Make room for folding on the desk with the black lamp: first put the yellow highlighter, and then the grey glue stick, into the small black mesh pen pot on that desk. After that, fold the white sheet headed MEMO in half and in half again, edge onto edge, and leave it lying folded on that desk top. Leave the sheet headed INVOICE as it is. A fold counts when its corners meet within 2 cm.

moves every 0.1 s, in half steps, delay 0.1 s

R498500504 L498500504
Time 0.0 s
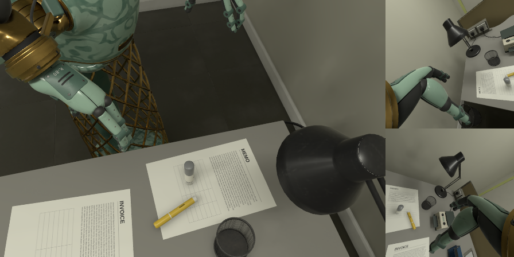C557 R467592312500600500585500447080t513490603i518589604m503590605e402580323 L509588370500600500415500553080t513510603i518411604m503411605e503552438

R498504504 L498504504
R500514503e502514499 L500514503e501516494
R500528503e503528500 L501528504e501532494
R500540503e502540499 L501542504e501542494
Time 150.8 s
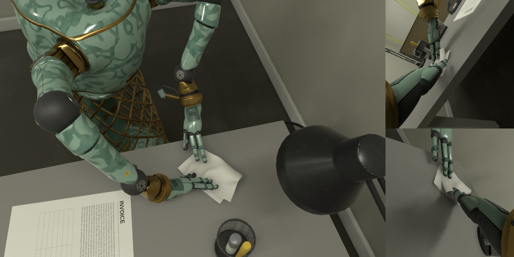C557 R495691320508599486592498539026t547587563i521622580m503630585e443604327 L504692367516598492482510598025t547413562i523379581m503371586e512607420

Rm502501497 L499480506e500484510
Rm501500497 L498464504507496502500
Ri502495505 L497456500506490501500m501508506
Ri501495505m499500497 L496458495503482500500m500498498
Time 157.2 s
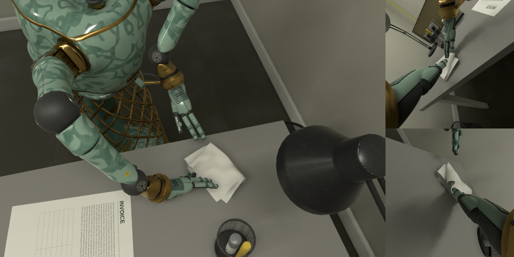C557 R495691320509599486592497540024t547587563i522620582m503629586e443604327 L496678374515599503449505586023t547413562i522379582m503374588e503594420

Lm501498498
Ri501498502
Ri501499502
R497494502
R497476502m501493507
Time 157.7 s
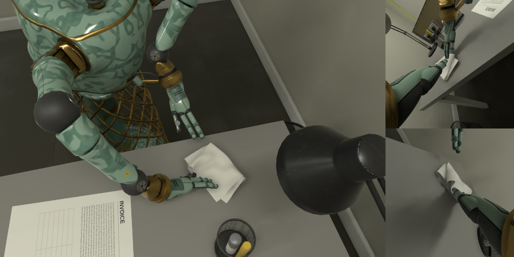C557 R495691320509599486592498540024t547587563i523620582m503628586e443604327 L495677375515599503449505586025t547413562i522379581m504371585e502593420

R500460503i500500499
R498450504i500502497m501501499
R496446505i500502498m500505495
R498446504m500506494
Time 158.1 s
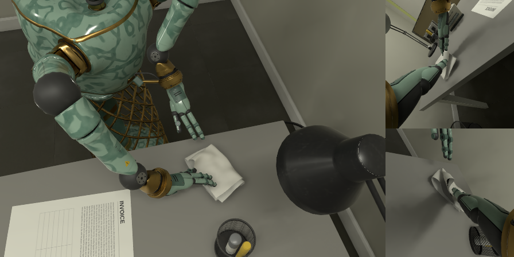C557 R495682320507599485592500540022t547587563i523620582m504624591e444596332 L495677374515599503449505586025t547413562i522379581m504371585e502593420

R500452503 L498500501
R500462503
R500476503
R500490503
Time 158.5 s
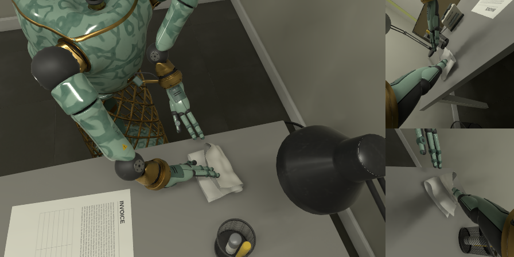C557 R495672320506599485592500540025t547587563i523621582m504628586e445589339 L495677374515599503449505586025t547413562i522379581m504371585e502593420

hold
hold
R498504504 L502500503500502500500
R492522506 L514498505502510499500
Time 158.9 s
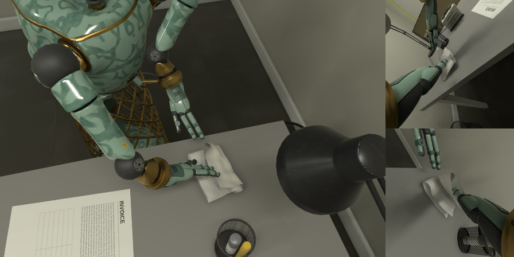C557 R495672320506599485592500540025t547587563i523621582m504629586e445588340 L495677374515599503449505586025t547413562i522379581m504371585e502593420

R486540505 L529494509506518498500
R485550506e488536459 L545492511509528499500
R486552508 L555490511509534499500
R487550509 L557490513509536499500
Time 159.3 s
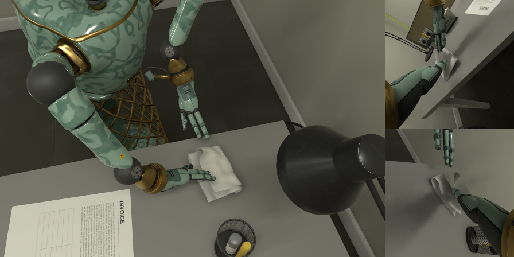C557 R493681321506599485592500540025t547587563i523621582m504629586e443593334 L503676376516598505465501594025t547413562i522379581m504371585e505592426

R490546510 L557492513510536497500
R493540508 L556494509510538497500
R496532505 L554498503510538497500
R498518504 L555508490510536497500
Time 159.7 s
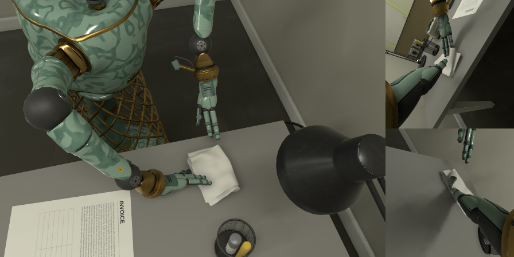C557 R491690322506599485592500540025t547587563i523621581m504629585e440601327 L516674377520598508492494599025t547413562i522379581m504371585e507588433

Rm500499502 L552518479510534497500
Rm500498503 L539518479508528497500
Rm500497504 L525516484504522499500
Ri501497502m500497504 L512510493
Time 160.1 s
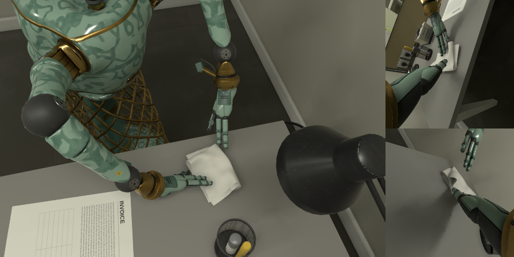C557 R491691322508599486592498540027t547587563i522622579m504632583e439603326 L526677373524597510515487598025t547413562i522379581m504371585e501591423

Rm500496504 L503502500500502500500
hold
Ri501497502m500496504
Ri501497503m500495506 L497504502
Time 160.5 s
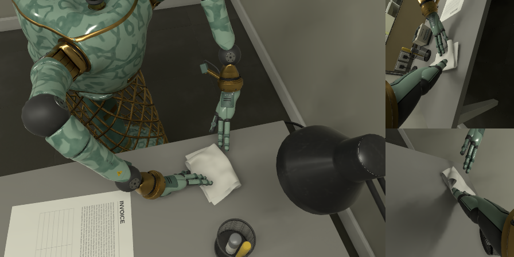C557 R492691322508599486592498540026t547587563i522621579m503631583e438603326 L527678372524597509518486597025t547413562i522379581m504371585e502593421

Ri501496504m501494506 L492518503
Ri501496505m501494507 L487532502
Ri501496505m501494507 L487538502
Ri501496505m501494507 L490536503
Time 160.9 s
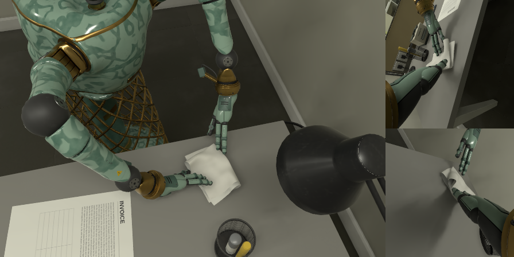C557 R492691322508599486592498540025t547587563i522620581m503630584e438603326 L525683372524597509518486597025t547413562i522379581m504371585e504595421

Ri501497504 L494530502
L497526502
Ri501498503m501494506 L500528503i502501501m501501501
L500526503m501502502
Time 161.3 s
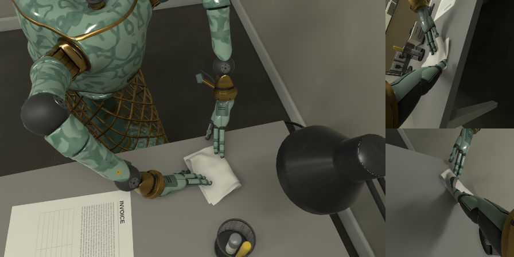C557 R491691322509599486592498540024t547587563i522620582m503629585e438603326 L525688372524597508518488598026t547413562i521378580m503369583e509599422

L498524501i503502502
Ri502499501 Li504503502m502504505
Li505504503m502505506
Ri503500500 Li505504503m503506507
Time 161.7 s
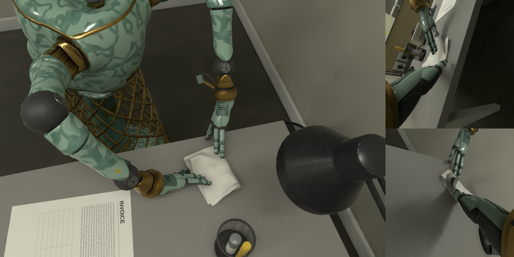C557 R491691322509599486592498539024t547587563i521619583m503628586e439603326 L525689372523597504518491598027t547413562i520377579m502368582e513602425

L497518502i505504502m503506507
Rm503496505 Li505504502m503506508
Li505504502m502507508
Li505504503m502507508
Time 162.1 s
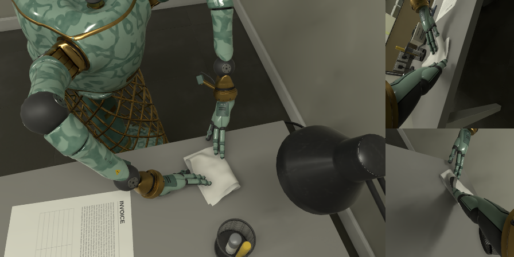C557 R491691322509599486592498540025t547587563i523620582m503629586e439603326 L525689372523597504518492598027t547413562i522378578m503368583e514603425

Li504502502m502508509
hold
Rm503495504 L495514504i504502503
L495490504
R500508500i500499500 L497466500i503503505m503508509
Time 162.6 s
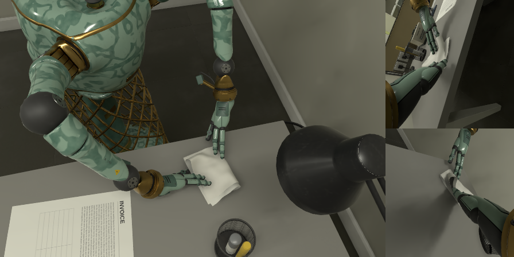C557 R491691322509599486592497540024t547587563i524620582m503629586e438604326 L525689372523597504518491598027t547413562i523378578m503369583e513603425

Ri499500500 L506458481i500503504m502507507
Rm501495506 L511462465i497500502m501503502
Ri498499502 L515490469i497499500m499496496
Ri498498503m501494507 L517524483i497499499m498494494
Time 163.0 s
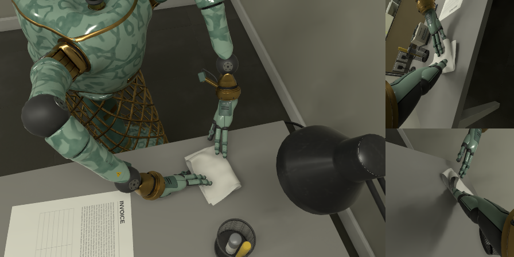C557 R492691322509599486592498540026t547587563i524622580m504630584e438603326 L526681367523597509518487597021t547413562i525381582m506378593e502596417

Ri498498503 L518538497m498495494
Ri498497503m501493508 L514536505i499500500
Ri498498502 L506532508i500501500
L501532504i500501500m500500501
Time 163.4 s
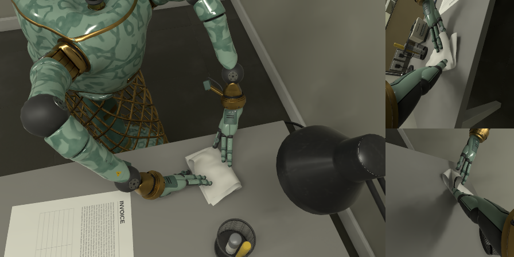C557 R491691322509599486592498540025t547587563i523621581m503629585e438603326 L530687365523597509518487597024t547413562i522380583m504371585e505603415

Ri499498502 L500530503i501500500
Rm504495506 Li503501500m501503504
Ri500499501m504495505 Li504502502m502505506
Rm505495505 L498516501i504503502
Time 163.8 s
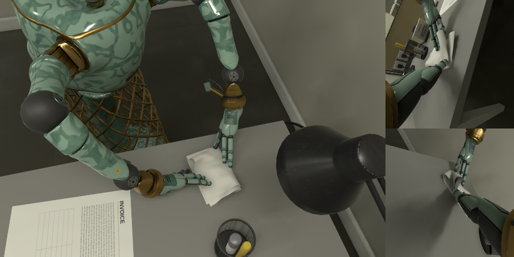C557 R491690322509599485592498540024t547587563i521620582m502628587e439603326 L530689365523597505518491598028t547413562i520377578m502367581e508605417

Rm505495505 L498498501i505504502m502506507
Rm505494506 L498476501m502507507
Ri501500500m504494505 L498458494m502506506
Rm503494505 L498450484i500499500m501503503
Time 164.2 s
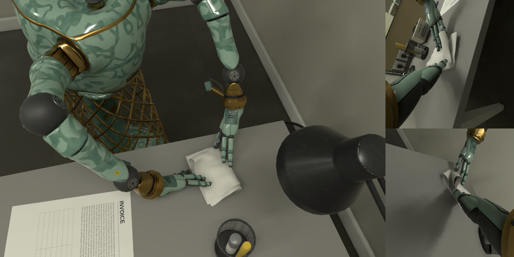C557 R491691322510599486592497540024t547587563i522620582m504628587e438603325 L530687365523597507519489598024t547413562i524380581m504372586e506603416

Ri501501499m502494504 L502472469i498498500m499498499e475506476
L506500461i498499501m499497497e494532475
Rm502496501 L509524476m499497497e513540483
L510534497e522534496
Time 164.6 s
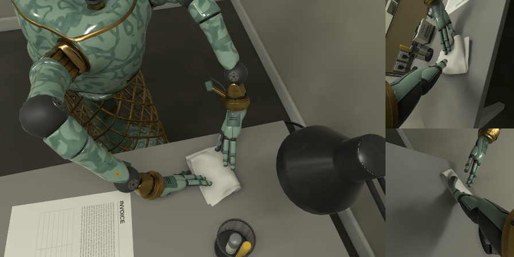C557 R492691322509599486592497540025t547587563i523620581m504629585e438603325 L531681358524597509518486597024t547413562i523379580m504373587e500603411

Rm502494505 L509532506e522530503
Rm502495505 L506528508e520528503
L502528506e512526499
Ri499498502m502495506 L501530504e506526495
